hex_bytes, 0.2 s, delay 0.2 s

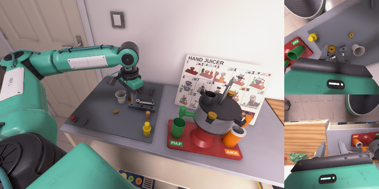R 604 205 82, 0 100 0, -99 0 11, 43. L -50 388 428, -2 100 0, -64 -1 77, 25. Base. Head 36 40. Camera 566, 0 64 76, 100 0 0

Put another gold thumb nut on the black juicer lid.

8008008008008008009D068B60F6D57FC7EF5EFDB4800800800800800
